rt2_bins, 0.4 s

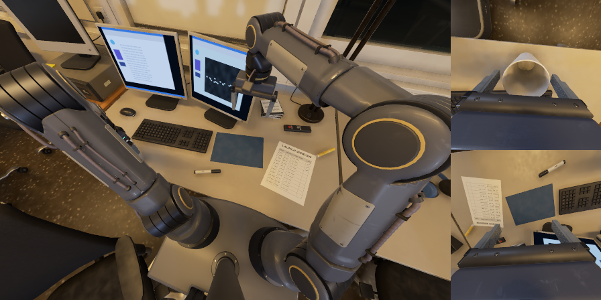R 441 67 344, 0 0 -100, 0 100 0, 110. L 247 593 110, 0 0 -100, 0 100 0, 110. Camera 37 24 716, 50 17 -85, 32 -95 0

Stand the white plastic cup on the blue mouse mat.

0 128 128 128 128 128 128 0 128 129 124 129 128 129 0
